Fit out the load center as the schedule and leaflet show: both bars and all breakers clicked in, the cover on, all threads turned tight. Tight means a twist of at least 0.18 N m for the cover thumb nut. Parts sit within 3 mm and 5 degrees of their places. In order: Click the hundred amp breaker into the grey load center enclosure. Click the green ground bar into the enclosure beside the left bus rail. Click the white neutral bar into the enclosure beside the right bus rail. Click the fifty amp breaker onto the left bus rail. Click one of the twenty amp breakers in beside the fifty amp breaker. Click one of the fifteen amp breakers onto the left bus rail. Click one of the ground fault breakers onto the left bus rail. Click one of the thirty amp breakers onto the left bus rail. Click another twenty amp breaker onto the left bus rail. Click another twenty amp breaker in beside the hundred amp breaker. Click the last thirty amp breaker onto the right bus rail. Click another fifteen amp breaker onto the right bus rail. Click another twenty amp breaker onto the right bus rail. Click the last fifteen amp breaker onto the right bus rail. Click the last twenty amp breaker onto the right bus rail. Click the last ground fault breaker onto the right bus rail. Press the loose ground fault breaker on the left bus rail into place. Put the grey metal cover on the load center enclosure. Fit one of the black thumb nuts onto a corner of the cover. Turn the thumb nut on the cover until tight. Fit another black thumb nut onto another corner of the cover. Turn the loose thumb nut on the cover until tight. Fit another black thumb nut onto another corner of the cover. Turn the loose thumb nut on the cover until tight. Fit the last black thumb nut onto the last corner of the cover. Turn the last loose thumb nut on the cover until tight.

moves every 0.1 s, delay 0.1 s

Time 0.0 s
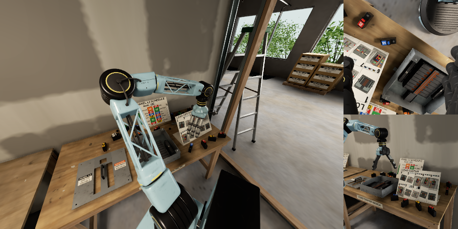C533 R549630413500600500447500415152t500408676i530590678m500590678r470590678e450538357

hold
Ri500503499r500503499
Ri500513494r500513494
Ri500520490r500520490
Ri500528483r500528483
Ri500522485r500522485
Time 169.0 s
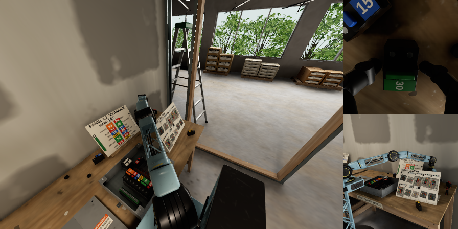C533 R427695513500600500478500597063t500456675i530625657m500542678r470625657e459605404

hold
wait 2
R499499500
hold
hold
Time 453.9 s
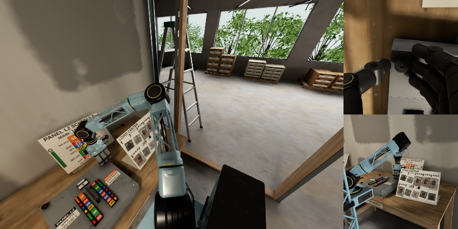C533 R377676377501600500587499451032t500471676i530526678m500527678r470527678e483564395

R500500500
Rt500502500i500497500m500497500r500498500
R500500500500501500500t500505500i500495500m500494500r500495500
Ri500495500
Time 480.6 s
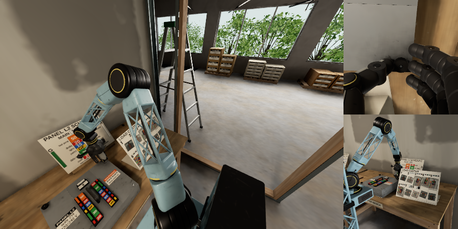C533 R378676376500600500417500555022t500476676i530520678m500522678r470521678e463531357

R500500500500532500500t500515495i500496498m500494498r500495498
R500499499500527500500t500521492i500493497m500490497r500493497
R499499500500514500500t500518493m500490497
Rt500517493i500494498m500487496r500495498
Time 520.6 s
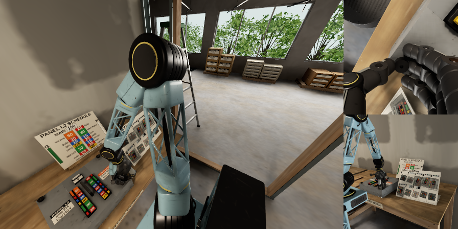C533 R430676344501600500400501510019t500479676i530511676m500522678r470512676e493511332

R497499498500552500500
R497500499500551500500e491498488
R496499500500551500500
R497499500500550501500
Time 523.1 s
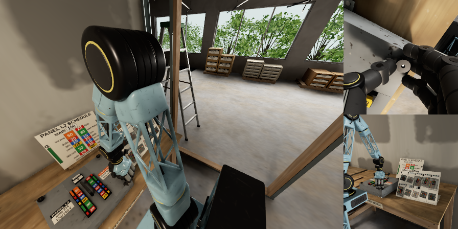C533 R429676344500600500599500488021t500481676i530512676m500525679r470513676e480508312

R500500500500491500500r500502500
R500500501500481500500t500497500i500504501m500503500r500503501
R500500500500468500500t500492500i500509501m500505500r500508501
R501500499500459500500t500492500i500511502m500505499r500510501
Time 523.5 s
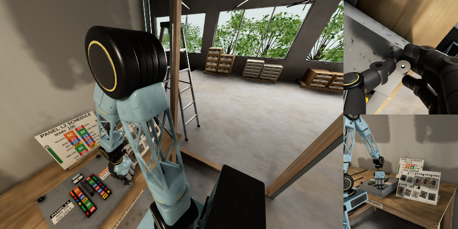C533 R429676344500600500600500501024t500479676i530514676m500527679r470514676e481508313

R501500500500454500500i500510501m500502499r500509501
R500500500500453500500i500506501m500499499r500506501
R500500499500453500500m500497500
R500500499499453500500m500497500r500502501e507501508
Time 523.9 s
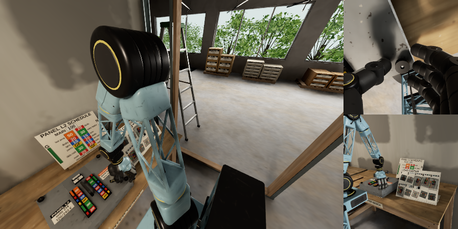C533 R429676344500600501581500559035t500472676i530525677m500530678r470524677e482508315

R501500500499453500500m500497500
R501500501500453500500
R501500500500452500500i500501500
R500500499500452500500e506501510
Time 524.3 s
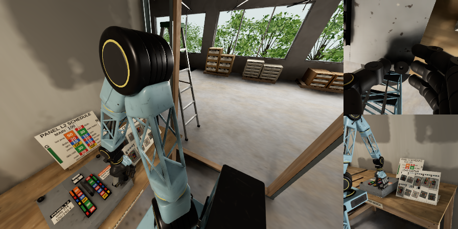C533 R429676344500600500526500597032t500471676i530526678m500527678r470526678e485508318

R500500500499451500500
R501500500499451500500
R501500500500451500500
R501500500500450500500e509503512
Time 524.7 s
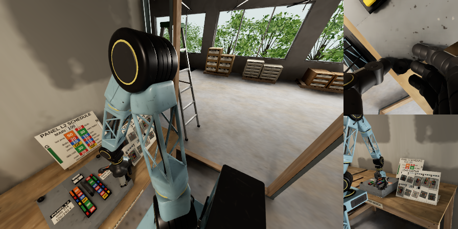C533 R430676344500600500458500591032t500471676i530526678m500527678r470526678e487509322

R500500501500449500500
R500500501500449500500
R500500500500449500500e511504518
R500500500500449500500
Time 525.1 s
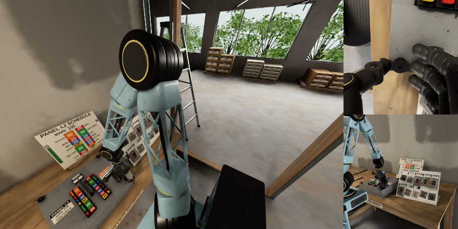C533 R430676344500600500408500540032t500471676i530526678m500527678r470526678e491510326

R500500501499448500500
R500500501499446500500
R500500500500445500500e517511529
R500500501500444500500
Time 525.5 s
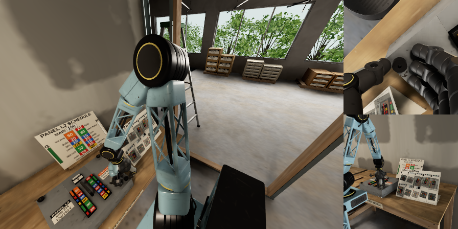C533 R430676344500600500406500467032t500471676i530526678m500527678r470526678e496512336

R500500500500442500500
R499500500500442500500
R500500500500443500500e521523539
R500500500500445500500
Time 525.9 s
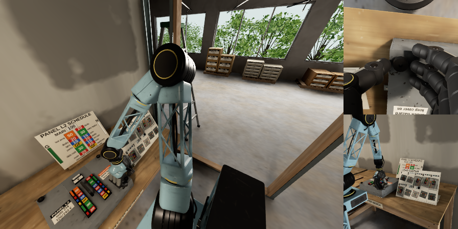C533 R430676344500600500460500408032t500471676i530527678m500527678r470526678e505519349

R499501500500446500500
R499501500500447500500e518530538
R499500500500449500500
R500500500500450500500
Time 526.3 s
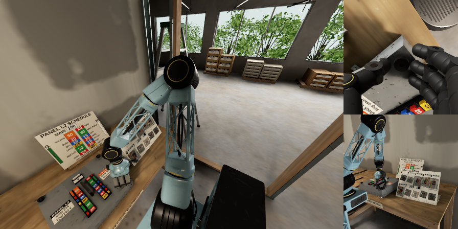C533 R429676344500600500536500407032t500471676i530527678m500527678r470526678e513530365

R500500499500450500500
R499501499500451500500e511532531
R500500500500465500500
R500500500500484500500
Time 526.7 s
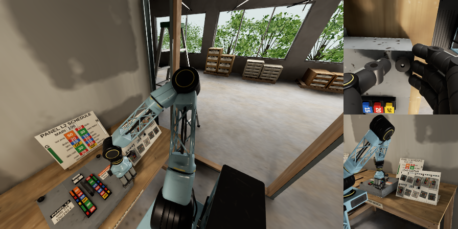C533 R429676344500600500588500453032t500471676i530527678m500527678r470526678e519542378

hold
hold
R500500500t500501500m500499500r500499500
R500500499500501500500t500504500i500497500m500495500r500495500
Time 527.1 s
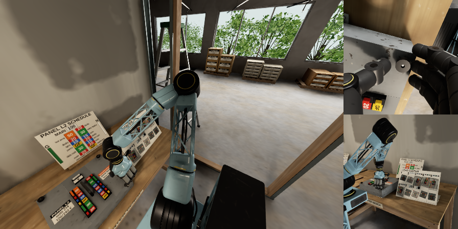C533 R429676344500600500594500467032t500471676i530527678m500527678r470526678e520545381

Rt500505500i500493500
R500500500500501500500t500505500i500491500m500499500r500494500
R500500500500502500500t500505500i500496500r500494500
R499500500500506500500t500505500i500496500
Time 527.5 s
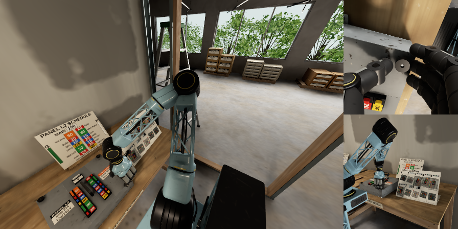C533 R429676344500600500594500466026t500475676i530521678m500525679r470522678e520545381

R499500500500520500500t500501499i500501500m500497499r500499499
R500500500500535500500t500507497i500497499m500493498r500498498
R501500500500545500500t500513494i500494498m500489497r500494497
R501500500500549500500t500517493i500491497m500488497r500492497e487472470
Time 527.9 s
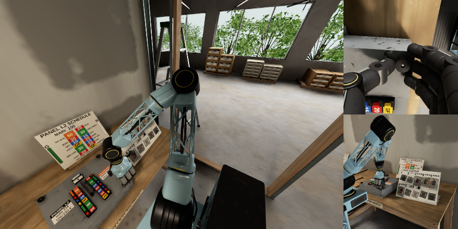C533 R429676344500600500581500442022t500479675i530519678m500525678r470518677e518540376

R501499500500551500500
R501499499500553500500t500516494i500495499m500488497r500495499
R501499498500554500500i500497499m500487496
R501499498500555500500t500516494r500498500e481475462
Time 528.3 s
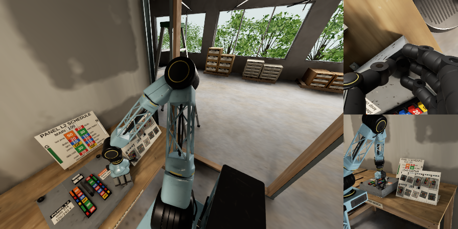C533 R429676344500600500523500403019t500481674i530510675m500523678r470510675e511528362

R501499498500556500500
R500499497500557500500t500515494m500488497
R500499497500557500500t500514495i500501501m500489497r500501501
R499500497500557500500t500513495m500490497r500502501e480485467
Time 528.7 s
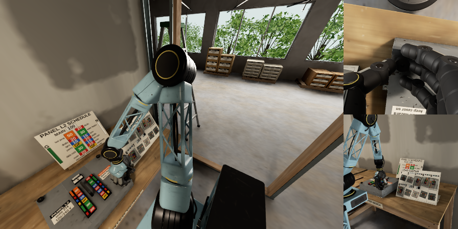C533 R430676345500600500447500416018t500481675i530509674m500523678r470508675e503517347

R499500497500556500500t500512495i500502501m500492497r500502501
R498500497500555500500t500511496i500502501m500493498r500503501
R498500497500554500500t500510496i500503501
R497500498500553500500m500494498e486494481
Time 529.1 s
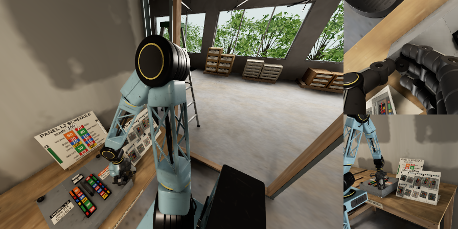C533 R430676344500600500402500480019t500480675i530510675m500522678r470510676e495512334

R497500498500552500500
R497499498500552501500t500512496
R497499498500551501500t500513495i500499500m500493498
R496500499500551500500r500499500e491497489
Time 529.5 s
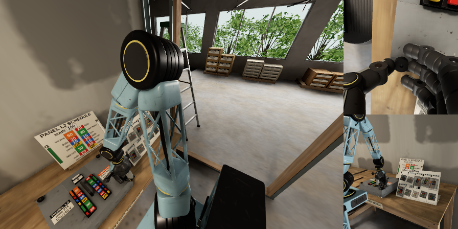C533 R430676344500600500415500552019t500479676i530512676m500522678r470512676e490510326

R496500499500550500500t500513495i500498500m500491498e491498492
R496500500501550500500e492498491
R496499500501549500500t500512496m500492498
R496499500500549500500t500510496i500501500
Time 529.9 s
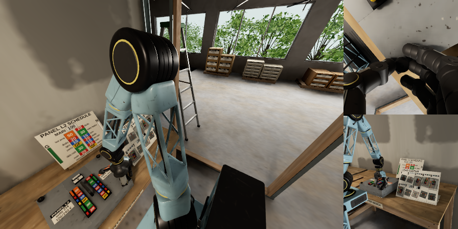C533 R430676344500600500470500595019t500480675i530511676m500522679r470511676e487509321

R496500501500549501500t500509497m500492497r500501500
R497500502500548500500t500507497i500502500m500493497r500502500
R497500501500547500500t500507498m500493498
R497500502501547500500
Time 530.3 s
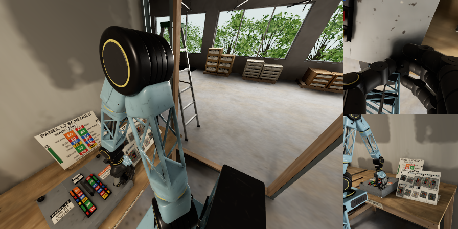C533 R430676344500600500538500592019t500480675i530512676m500523679r470511676e484508317

R498500502501547500500t500509497m500491497
R498500501500547500500i500499500r500499500
R499500502500547500500m500490497e497500497
R500499502500547500500
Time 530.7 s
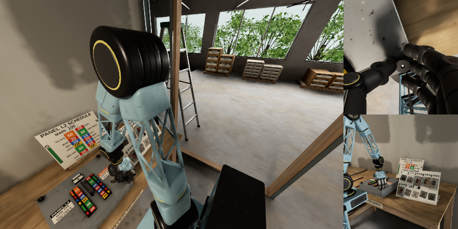C533 R429676344500600500587500549019t500481675i530512676m500524679r470512676e482508315

R500500501500545500500t500507497
R500500501500530500500t500506498i500501501r500500501
R500500500500513500500t500505498m500491497
Rr500501500
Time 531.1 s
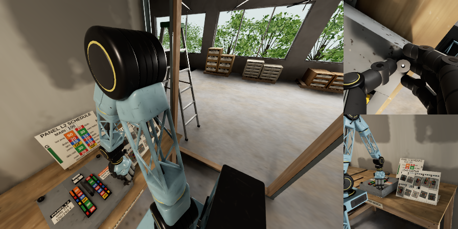C533 R429676344500600500600500492019t500482675i530512676m500524679r470512676e481508313

Rt500504499i500501500m500492498r500501500
Rt500503499m500493498
Rt500501500m500497500
R500500500500499500500t500500499m500501500
Rt500499500
R500500500500498500500i500501500r500501500
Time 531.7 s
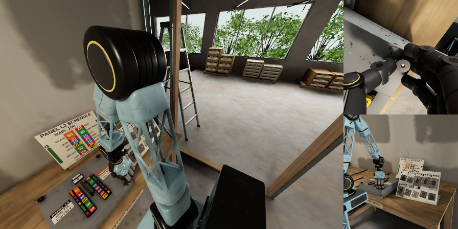C533 R429676344500600500599500490021t500480676i530513677m500525679r470512677e481508313

R500500500500491500500t500499500i500502500m500501500r500502500
R500500500500481500500t500497500i500503500m500503500r500503500
R500500500500469500500t500493500i500509501m500506500r500509501
R501500500500459500500t500492500i500511501m500506499r500511501
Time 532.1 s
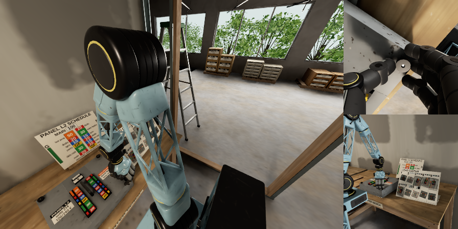C533 R429676344500600500600500503024t500479676i530515677m500527679r470514677e481508313

R501500500500454500500t500494500m500503499r500510501e505500507
R501500500500453500500m500499499
R500500500500454500500m500497499
R500500499500453500500i500501500m500496500
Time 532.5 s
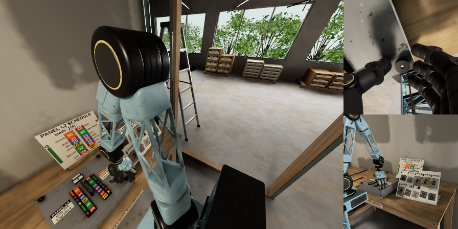C533 R429676344500600500580500561036t500472676i530525678m500531678r470525678e482508315

R500500499500452500500i500501500r500501500
R501500500500452500500e507501509
R501500500499452500500
R501500501499452500500m500499500
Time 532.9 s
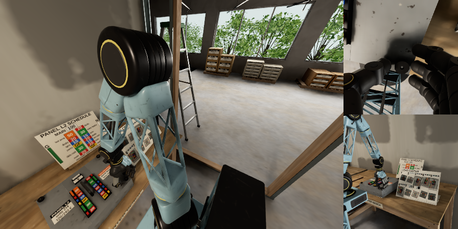C533 R429676344500600501524499597033t500471676i530526678m500528678r470526678e484508318

R500500501500451500500
R500500500500451500500
R501500500500451500500e509502512
R501500500500451500500
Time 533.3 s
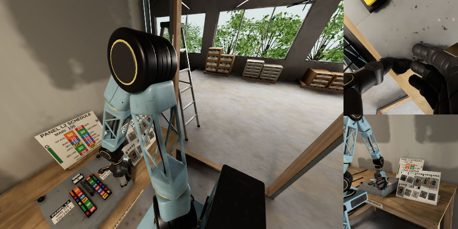C533 R429676344500600500456500590032t500471676i530526678m500527678r470527678e487509321

R501500501499449500500
R500500500499448500500
R500500501500448500500e511505518
R500500500500447500500
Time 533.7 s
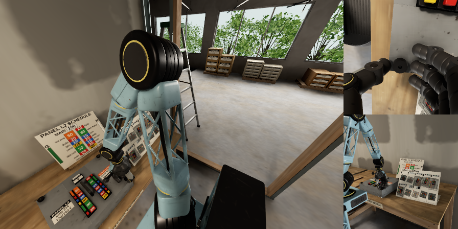C533 R430676344500600500407500538032t500471676i530526678m500527678r470527678e491510327

R500500500500447500500
R500500501500446500500
R500500501500445500500e518511529
R500500500500444500500
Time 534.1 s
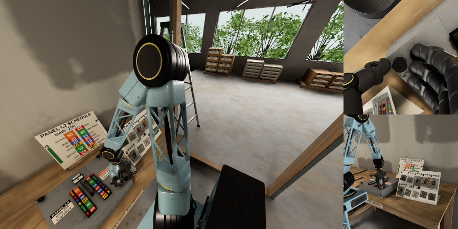C533 R430676344500600500407500463032t500471676i530526678m500527678r470527678e496512335

R500500501500443500500
R499500500500443499500e521520538
R499500500500444499500
R499501501499445500500
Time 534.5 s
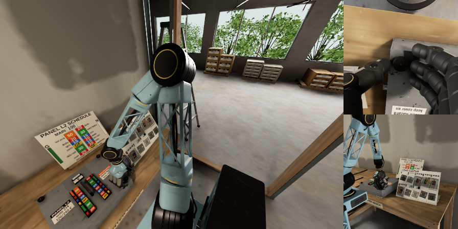C533 R430676344500600500463500407032t500471676i530527678m500527678r470527678e505519350

R500500500499447500500
R500500499500448500500
R500500499500449500500
R500501499500450500500e514531535
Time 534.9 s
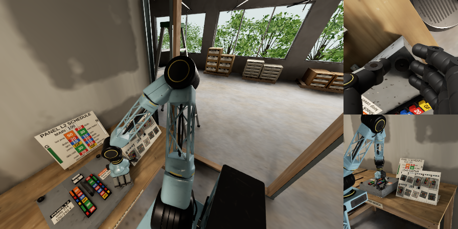C533 R429676344500600500538500407032t500471676i530527678m500527678r470527678e513530365

R499501500500451500500
R499500500500453500500
R499500499500469500500
R500500499500487500500
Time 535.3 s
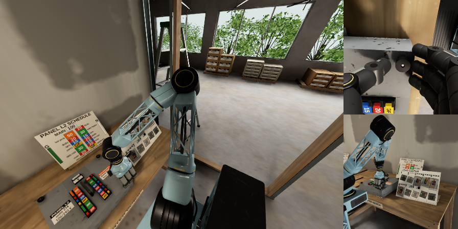C533 R429676344500600500589500454032t500471676i530527678m500527678r470527678e519542378

hold
hold
Rt500501500i500499500m500498500r500499500
R500500500500501500500t500505500i500495500m500494500r500495500
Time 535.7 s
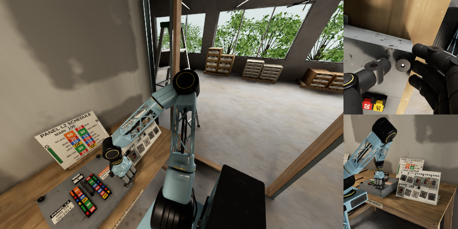C533 R429676344500600500594500465032t500471676i530526678m500527678r470527678e519544380

hold
R500500500500501500500t500505500i500495500m500500499r500495500
R500500500500502500500t500505500i500495500m500500499r500495500
R500500500500506500500t500505500i500495500r500495500
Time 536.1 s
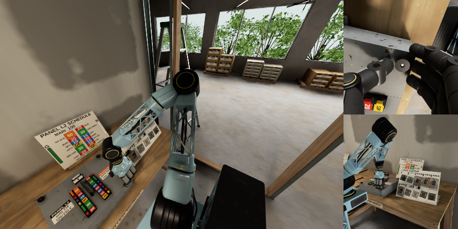C533 R429676344500600500593500463026t500476676i530521678m500525678r470521678e519544380

R500500500500520500500t500501500i500500499m500498500r500500499
R500500500500535500500t500506498i500498499m500494499r500498499e492480481
R500500500500545500500t500513494i500495497m500490497r500495497
R501500500500549500500t500518492i500492497m500489496r500492497
